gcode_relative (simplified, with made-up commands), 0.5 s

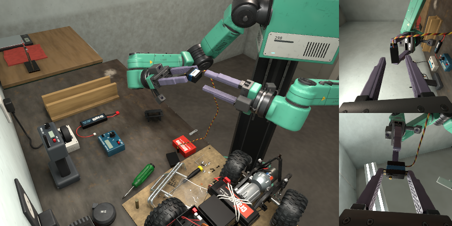R 352 -352 312, 39 81 43, -92 39 8, 51. L 379 -292 312, -39 -92 4, -10 0 -99, 42. Camera 997 -299 699, -76 -12 -64, -18 98 2

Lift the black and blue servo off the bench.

T1 G91 G1 X0.0 Y0.0 Z0.0 A0.0 B0.0 C0.0 S41.0
T2 G91 G1 X-9.1 Y-24.4 Z2.2 A-1.0 B0.4 C0.5 S42.0
